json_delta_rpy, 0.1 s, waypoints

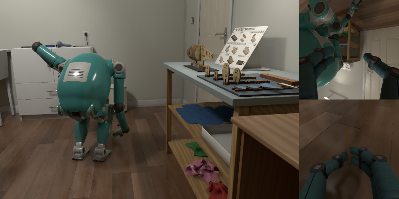R 383 -108 64, 63 61 -48, 71 -71 4, 0, tips 0 -9 145, 12 8 146, -12 9 146. L 386 319 639, -21 -86 -46, 97 -24 0, 59, tips 0 39 145, 12 -38 147, -12 -38 147. Base. Camera -1936 -826 1017, 96 15 -24, 16 -99 -1

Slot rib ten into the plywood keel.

{"right": {"position": {"x": 0.2, "y": -1.3, "z": 47.6}, "thumb": {"thumb_x": 0.0, "thumb_y": 21.0, "thumb_z": -11.0}, "index": {"index_x": 0.0, "index_y": -16.4, "index_z": -8.4}, "middle": {"middle_x": 0.0, "middle_y": -16.1, "middle_z": -7.3}}, "left": {"position": {"x": 0.3, "y": -0.2, "z": 0.0}, "rotation": {"roll": -0.1, "pitch": -0.1, "yaw": -0.2}, "thumb": {"thumb_x": 0.0, "thumb_y": 0.0, "thumb_z": -0.1}, "index": {"index_x": 0.0, "index_y": 0.1, "index_z": -0.4}, "middle": {"middle_x": 0.0, "middle_y": -0.1, "middle_z": -0.6}}, "base": {"forward": 0.1, "left": 0.2, "turn_left": 0.0}}
